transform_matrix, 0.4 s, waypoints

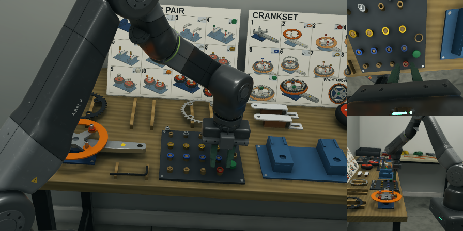R 340 -469 41, 0 0 -100, -11 -99 0, 28. Base. Camera -441 -231 737, 81 -11 -57, -10 -99 5
matrix: 0.994 -0.112 0.001 0.340 -0.112 -0.994 -0.003 -0.469 0.001 0.003 -1.000 0.041; gripper: 0.028
base: 0.000 0.000 0.000

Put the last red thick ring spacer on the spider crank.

matrix: 0.994 -0.113 0.001 0.339 -0.113 -0.994 -0.003 -0.469 0.001 0.003 -1.000 0.024
